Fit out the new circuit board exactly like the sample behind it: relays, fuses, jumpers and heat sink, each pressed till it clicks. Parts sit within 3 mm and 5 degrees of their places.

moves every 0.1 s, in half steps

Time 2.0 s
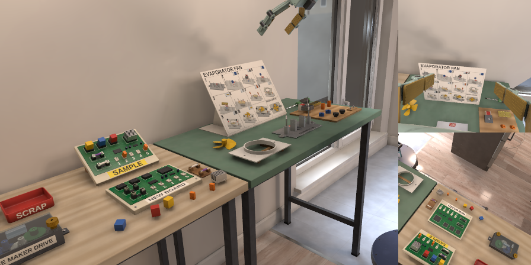C518 R581514612452571552577506564176e674350547

R500500500500500500460
R493502492498502501460
R485504480496504501460
R469510458495508504460
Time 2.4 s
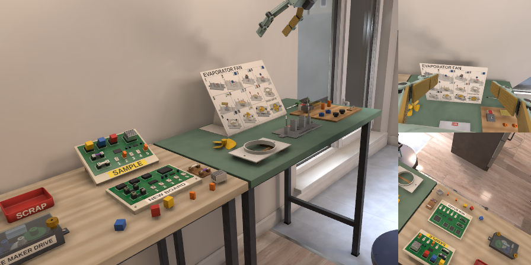C518 R580514610453572551578507562159e673350546

R453516435489512506460
R441522416485514507460
R436522408484516508460
R435522406480518509460
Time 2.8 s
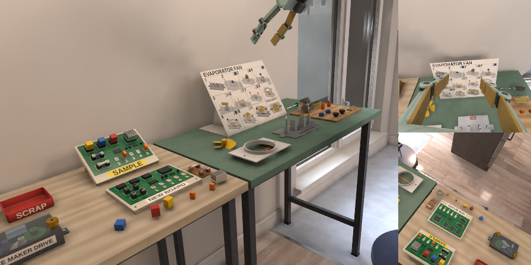C518 R567519592455574550585517551094e664353539

R431522405478520511460
R434522408477520512460
R431522407477520512465
R433520406475522513500
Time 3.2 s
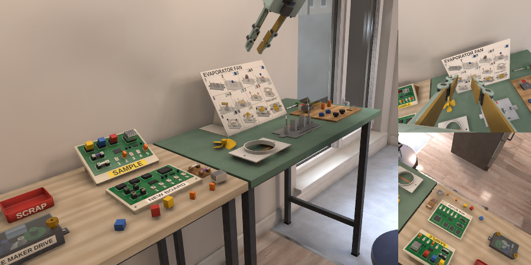C518 R554523572458578546590530532038e654357531

R431520407475524513500
R432522409475524513500
R432520409473524515500
R432520409472524516500
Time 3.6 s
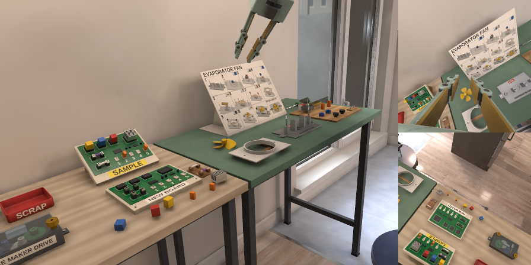C518 R540528552459582540591541508038e644362522

R432520411472524516500
R433520413472524516500
R433520413472524516500
R435518412473526515500
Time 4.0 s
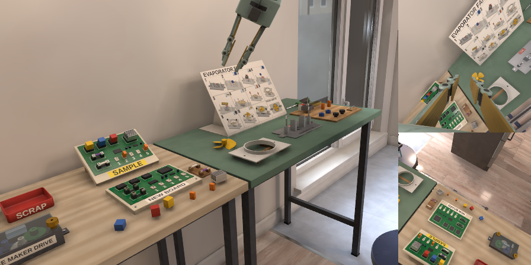C518 R527533533459585532586548482038e636368515

R436520414473526515500
R436520414472526516500
R434518416472524516500
R437518418472524516500
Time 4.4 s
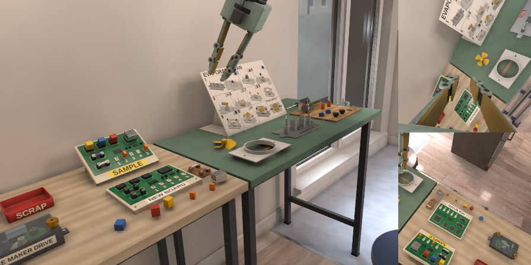C518 R514537514457587525575550457038e628375508

R436520416472526516500
R436520414472526516500
R434518415473526515500
R434520415473526515500
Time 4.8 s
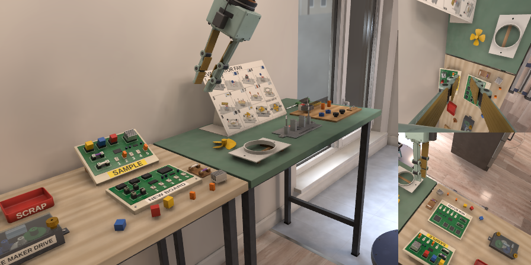C518 R501541496454587518559546434038e621382500

R432518415472526518500
R431520413472526518500
R431520411472526516500
R430520409473524515500
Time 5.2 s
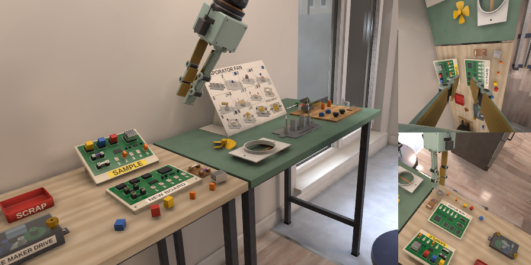C518 R488546476449585512540536416038e614391492

R431518411476524516500
R431518411476524516500
R428518410476524516500
R427520413476522516500
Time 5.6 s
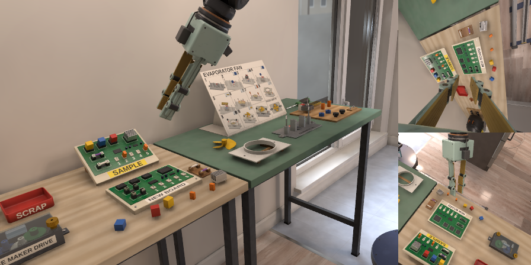C518 R476550459445583509523526406038e607403482

R428520410476522516500
R428520410478522516500
R426518411480520515500
R427518413482518515500
